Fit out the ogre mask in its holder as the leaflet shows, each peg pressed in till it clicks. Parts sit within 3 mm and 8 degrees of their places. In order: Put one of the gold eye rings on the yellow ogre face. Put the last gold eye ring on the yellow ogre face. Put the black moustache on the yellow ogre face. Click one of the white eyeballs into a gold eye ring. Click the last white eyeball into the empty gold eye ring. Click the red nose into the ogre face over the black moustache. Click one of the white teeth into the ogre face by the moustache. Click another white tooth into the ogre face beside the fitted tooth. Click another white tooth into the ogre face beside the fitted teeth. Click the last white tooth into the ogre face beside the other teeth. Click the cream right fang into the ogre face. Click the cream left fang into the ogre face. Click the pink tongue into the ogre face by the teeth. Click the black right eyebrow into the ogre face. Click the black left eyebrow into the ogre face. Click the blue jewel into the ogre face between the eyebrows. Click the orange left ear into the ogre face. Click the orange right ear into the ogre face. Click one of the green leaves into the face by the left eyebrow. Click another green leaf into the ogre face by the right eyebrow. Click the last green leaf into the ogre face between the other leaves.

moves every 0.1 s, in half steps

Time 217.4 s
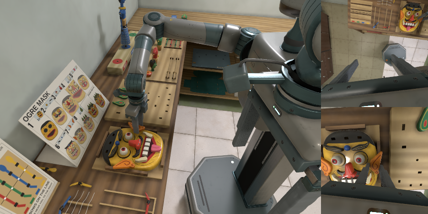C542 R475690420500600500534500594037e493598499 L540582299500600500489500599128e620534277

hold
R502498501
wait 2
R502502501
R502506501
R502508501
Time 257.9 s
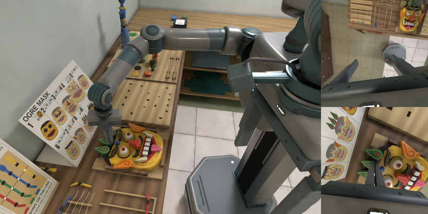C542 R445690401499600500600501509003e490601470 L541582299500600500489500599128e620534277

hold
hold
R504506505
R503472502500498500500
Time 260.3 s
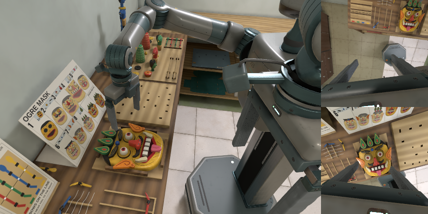C542 R467649397500600500555500584120e494577479 L540582299500600500489500599128e620534277

hold
hold
hold
hold
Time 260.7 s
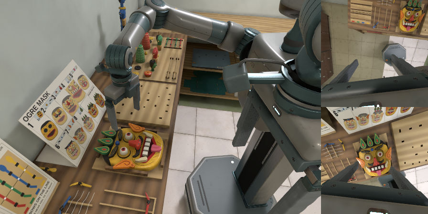C542 R467649397500600500555500584120e494577479 L540582299500600500489500599128e620534277

hold
hold
hold
hold
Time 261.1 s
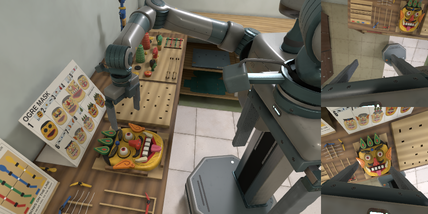C542 R467649397500600500555500584120e494577479 L540582299500600500489500599128e620534277

done
